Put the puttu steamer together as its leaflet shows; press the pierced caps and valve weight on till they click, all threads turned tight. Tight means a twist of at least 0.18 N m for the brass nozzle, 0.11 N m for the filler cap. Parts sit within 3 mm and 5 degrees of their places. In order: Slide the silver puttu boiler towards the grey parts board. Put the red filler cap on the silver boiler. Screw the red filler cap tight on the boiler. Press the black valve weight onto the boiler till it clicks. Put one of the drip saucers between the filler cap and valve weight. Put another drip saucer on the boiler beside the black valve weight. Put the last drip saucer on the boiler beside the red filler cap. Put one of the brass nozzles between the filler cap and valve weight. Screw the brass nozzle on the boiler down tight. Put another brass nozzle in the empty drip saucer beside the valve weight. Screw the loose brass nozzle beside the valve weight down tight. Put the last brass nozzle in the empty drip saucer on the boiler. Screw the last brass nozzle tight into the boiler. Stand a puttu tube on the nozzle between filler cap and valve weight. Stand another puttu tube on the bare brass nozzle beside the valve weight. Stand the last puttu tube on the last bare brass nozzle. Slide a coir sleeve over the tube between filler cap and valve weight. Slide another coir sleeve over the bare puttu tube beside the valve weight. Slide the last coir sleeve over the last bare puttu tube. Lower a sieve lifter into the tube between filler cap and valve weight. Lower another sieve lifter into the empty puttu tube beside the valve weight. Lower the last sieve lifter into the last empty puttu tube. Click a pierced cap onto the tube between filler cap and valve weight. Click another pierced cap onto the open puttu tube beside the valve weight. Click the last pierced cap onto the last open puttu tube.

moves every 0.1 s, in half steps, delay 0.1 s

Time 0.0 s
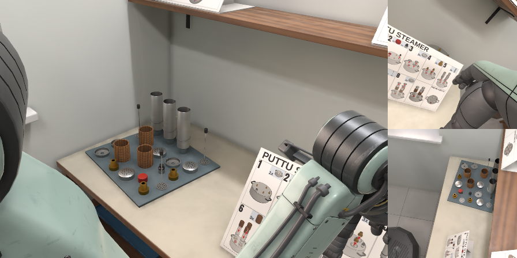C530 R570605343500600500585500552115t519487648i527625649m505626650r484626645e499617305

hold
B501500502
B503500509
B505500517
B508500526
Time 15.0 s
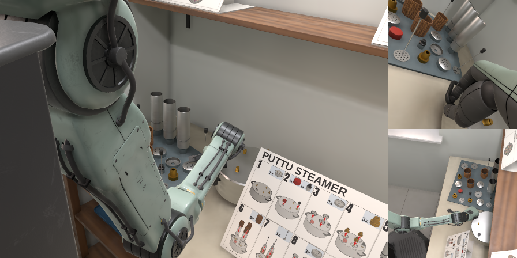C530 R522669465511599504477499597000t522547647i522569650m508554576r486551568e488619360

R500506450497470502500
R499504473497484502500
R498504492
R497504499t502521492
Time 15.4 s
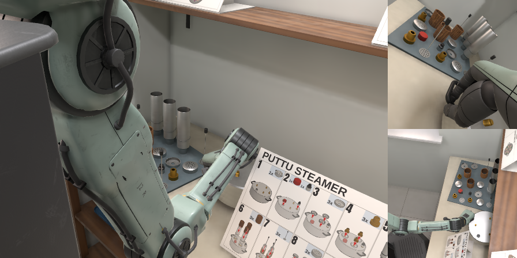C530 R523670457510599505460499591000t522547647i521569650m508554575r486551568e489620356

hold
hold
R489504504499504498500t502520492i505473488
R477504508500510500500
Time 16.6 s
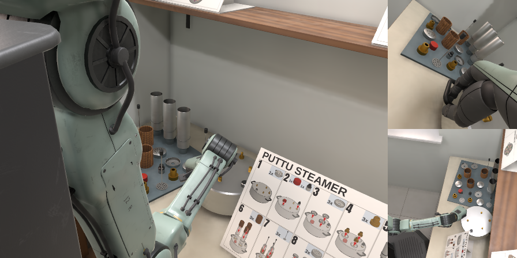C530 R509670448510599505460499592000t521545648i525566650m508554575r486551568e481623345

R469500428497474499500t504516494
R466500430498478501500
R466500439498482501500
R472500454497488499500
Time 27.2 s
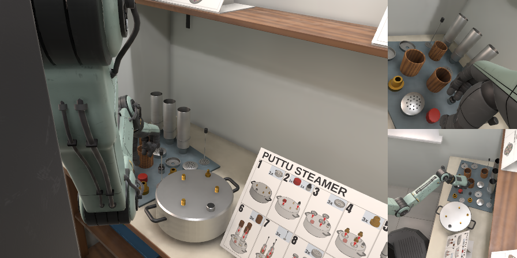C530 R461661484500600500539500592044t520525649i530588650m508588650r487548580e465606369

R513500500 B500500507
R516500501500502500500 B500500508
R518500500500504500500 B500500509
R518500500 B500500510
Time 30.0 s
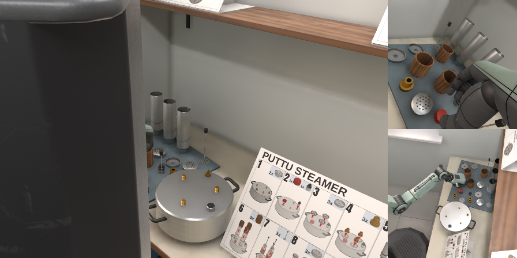C530 R456661484500600500536500593044t520525649i530588650m508588650r487548580e460607368

R557500502500510500500 B500500524
R557500503500508500500 B500500524
R559498502500508498500 B500500524
R558498501500510498500 B500500524
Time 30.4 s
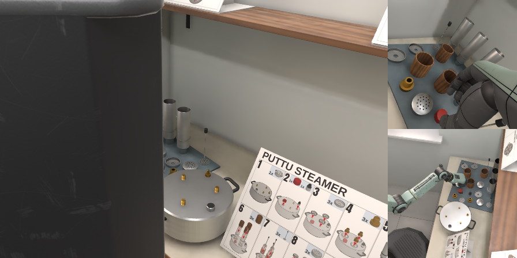C530 R456661484499600500535501594044t520525649i530588650m508588650r487548580e459607368

R558500502500510500500 B500500525
R560500503500510500500 B500500525
R560500502500510498500 B500500525
R560500502500510498500 B500500525
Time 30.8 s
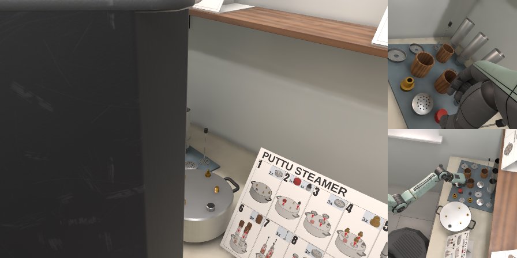C530 R456661484500600499535501594044t520525649i530588650m508588650r487548580e457606368

R560500503500510500500 B500500525
R562498502502510500500 B500500524
R562498501502510500500 B500500524
R560500502500510500500 B500500525
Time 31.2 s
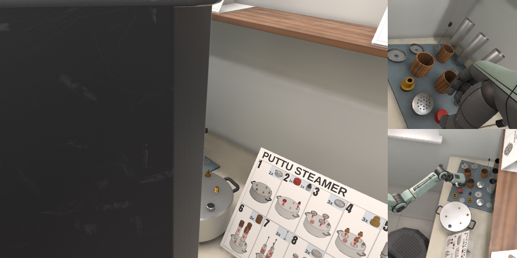C530 R456661484500600500535500594044t520525649i530588650m508588650r487548580e456606368

R558500503500510498500 B500500525
R558500502500510498500 B500500524
R560500502500510500500 B500500524
R560500503500510500500 B500500524
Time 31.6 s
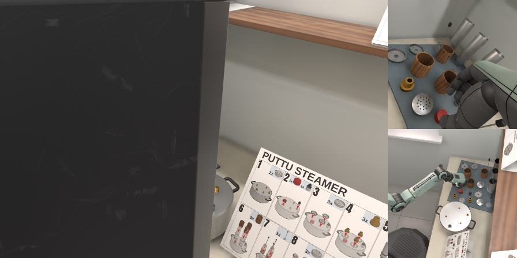C530 R456661484500600500535500594044t520525649i530588650m508588650r487548580e455606368

R561500502500510498500 B500500524
R559500501500510498500 B500500524
R557500501500510500500 B500500524
R557498502500510500500 B500500523
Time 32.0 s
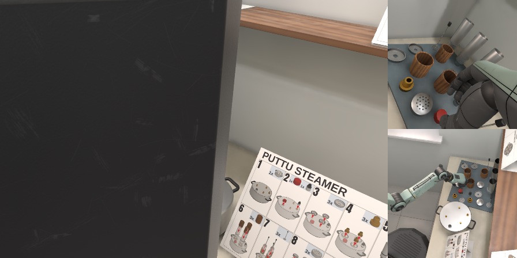C530 R456661484500600500535500594044t520525649i530588650m508588650r487548580e455606368

R557500502500510498500 B500500523
R558500501501510498500 B500500522
R558500502500508500500 B500500522
R556500502500508500500 B500500521
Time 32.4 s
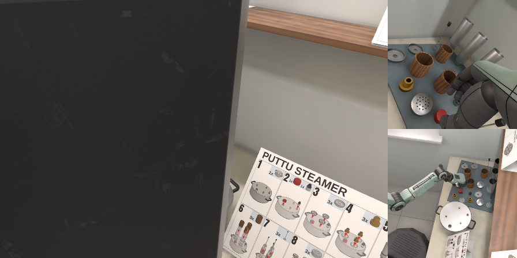C530 R456661484500600500536500593044t520525649i530588650m508588650r487548580e454606368

R554500501498510499500 B500500521
R552500501498510499500 B500500521
R550500503501508498500 B500500521
R549500501501508498500 B500500520
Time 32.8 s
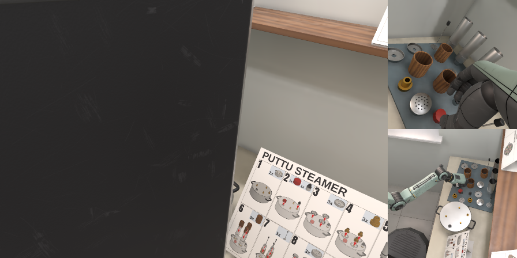C530 R457661484500600499536501593044t520525649i530588650m508588650r487548580e453605368

R551498501500508500500 B500500519
R549498501500508500500 B500500518
R547500503500508500500 B500500518
R545500502501508498500 B500500517
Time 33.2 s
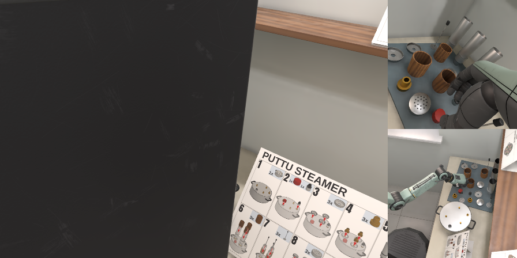C530 R458661484500600499536501593044t520525649i530588650m508588650r487548580e453605368

R544500500501508498500 B500500516
R542500500500506500500 B500500516
R541500502500506500500 B500500516
R538500501500506500500 B500500515
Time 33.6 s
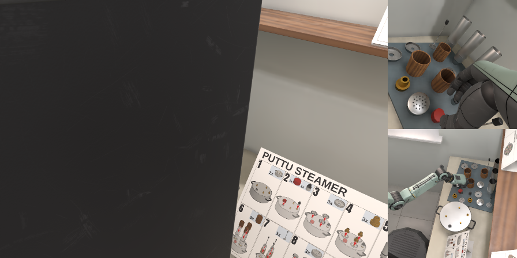C530 R458661484500600500537500593044t520525649i530588650m508588650r487548580e452605368

R538500502500506500500 B500500514
R536498501500506500500 B500500513
R534498500501506498500 B500500512
R532500500501506498500 B500500511
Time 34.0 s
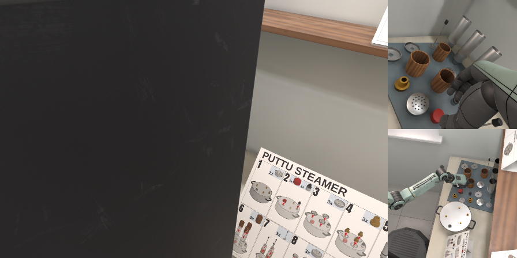C530 R459661484500600499537501593044t520525649i530588650m508588650r487548580e452604368

R531502499500506500500 B500500511
R528500500500504500500 B500500510
R525500501500504500500 B500500509
R525500501500504500500 B500500509
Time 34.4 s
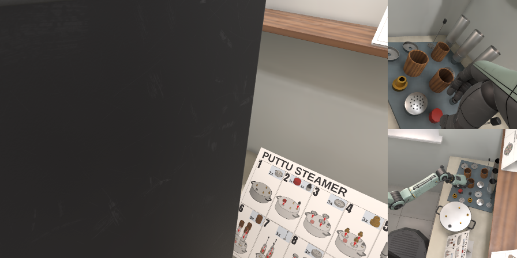C530 R460661484500600500538500593044t520525649i530588650m508588650r487548580e452604368

R523500500500504500500 B500500508
R520500498500504500500 B500500507
R519500500 B500500506
R517500499500502500500 B500500505
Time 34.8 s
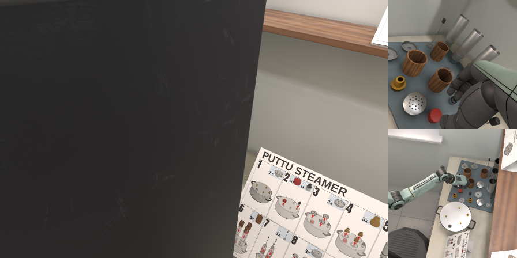C530 R461661484500600500538500592044t520525649i530588650m508588650r487548580e452604368

R516500501500504500500 B500500504
R514500500 B500500503
R510498499 B500500503
R507498500
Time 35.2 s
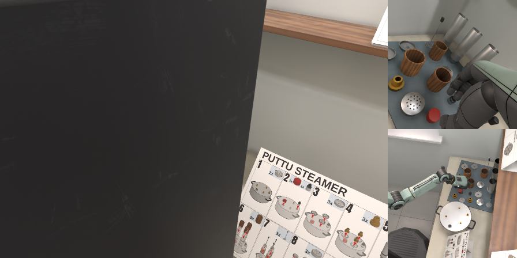C530 R462661484499600500539500592044t520525649i530588650m508588650r487548580e452604368

R507500500499502497500
hold
R501500498500500500500 B501500500
hold
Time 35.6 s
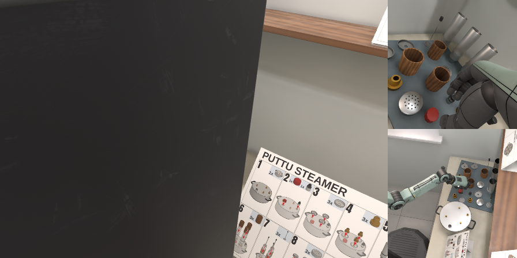C530 R463661484501600500539500592044t520525649i530588650m508588650r487548580e452604368

R502500497 B502500500
R503500495 B503500500
R503500495 B504500500
R506500494 B504500500
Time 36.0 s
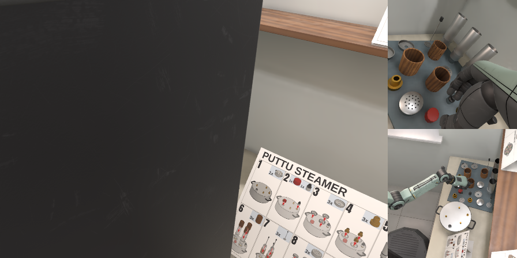C530 R462661484500600500539500592044t520525649i530588650m508588650r487548580e452604368

R507500493 B505500500
R507500493 B505500500
R509500494 B506500500
R510500492 B507500500
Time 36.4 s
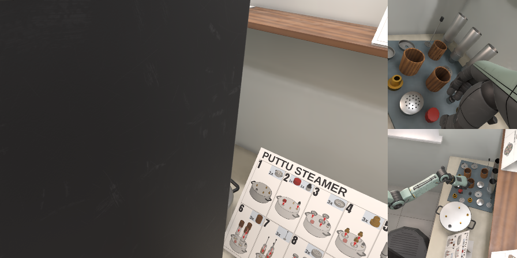C530 R462661484500600500539500592044t520525649i530588650m508588650r487548580e451605368

R509500489 B507500500
R509500489 B507500500
R512500489 B508500500
R515500488 B509500500
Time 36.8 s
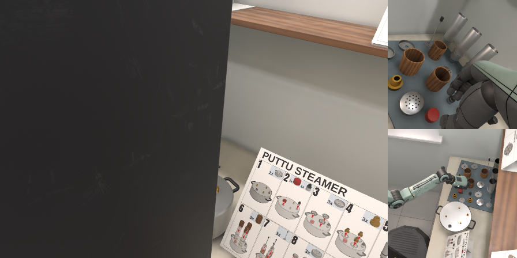C530 R462661484500600500539500592044t520525649i530588650m508588650r487548580e449606368

R514500486 B510500500
R513500487 B510500500
R513500487 B510500500
R517500485 B511500500
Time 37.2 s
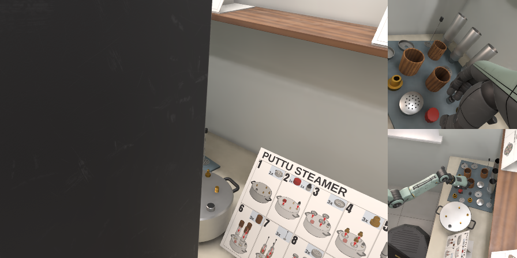C530 R462661484500600500539500592044t520525649i530588650m508588650r487548580e447607368

R518500483 B512500500
R518500483 B512500500
R517500482 B512500500
R519500482 B513500500
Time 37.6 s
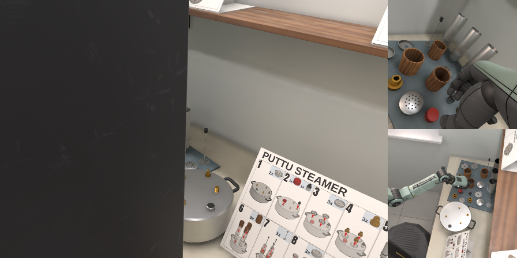C530 R463661484500600500539500592044t520525649i530588650m508588650r487548580e444608369

R519500482 B513500500
R519500482 B514500500
R521500480 B514500500
R522500481 B514500500
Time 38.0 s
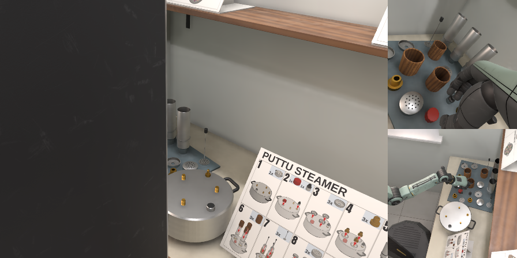C530 R463661484500600500539500592044t520525649i530588650m508588650r487548580e441609369

R522500481 B515500500
R523500480 B516500500
R522500478 B515500500
R522500478 B515500500
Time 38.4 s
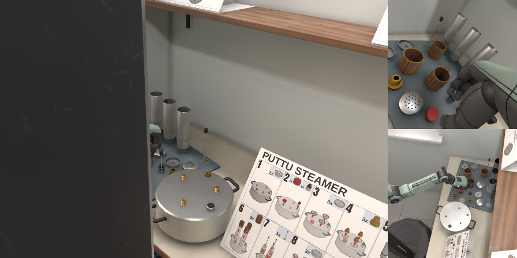C530 R463661484500600500539500592044t520525649i530588650m508588650r487548580e437610370

R524500478 B516500500
R524500478 B517500500
R524500478 B517500500
R524500478 B517500500
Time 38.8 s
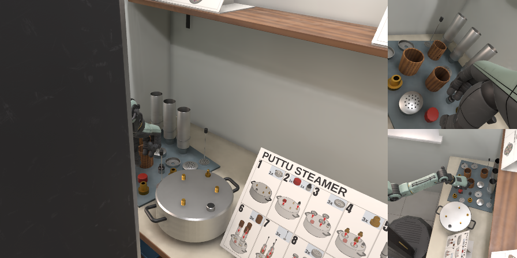C530 R463661484500600500539500592044t520525649i530588650m508588650r487548580e433612371

R524500478 B516500500
R526500476 B517500500
R526500476 B517500500
R524500478 B517500500
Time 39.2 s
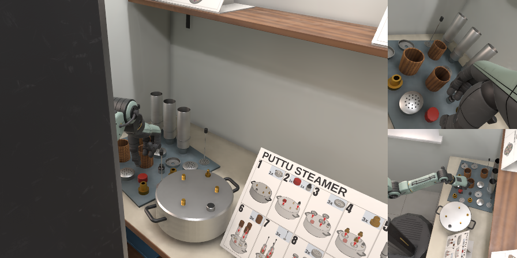C530 R463661483500600500539500592044t520525649i530588650m508588650r487548580e428612373

R524500478 B517500500
R526500476 B517500500
R526500476 B517500500
R526500476 B518500500
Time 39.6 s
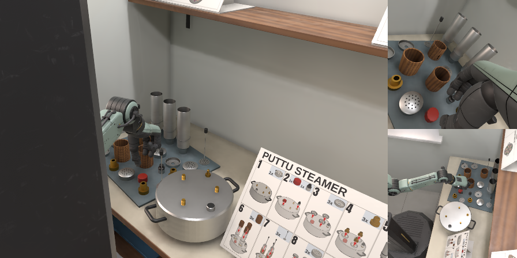C530 R463661484500600500539500592044t520525649i530588650m508588650r487548580e422613375

R526500476 B518500500
R524500478 B517500500
R524500478 B517500500
R526500476 B517500500
